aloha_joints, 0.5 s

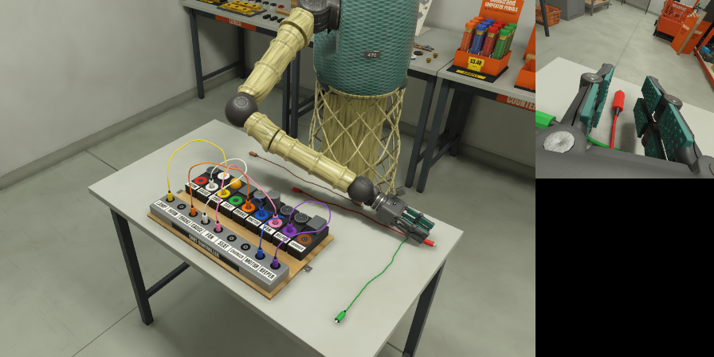R joints 63 31 83 94 -28 7 96, 787 140 47, 46 83 -31, 88 -48 0, 37. Torso joints 809. Base. Camera 1852 -252 1034, -80 -7 -60, -8 100 -1
[1.108, 0.542, 1.444, 1.635, -0.497, 0.118, 1.668, 0.33, 0.809, 0.000, 0.000, 0.000]

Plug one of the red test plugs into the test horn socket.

[1.078, 0.528, 1.463, 1.610, -0.509, 0.115, 1.659, 0.24, 0.809, 0.000, 0.000, 0.000]
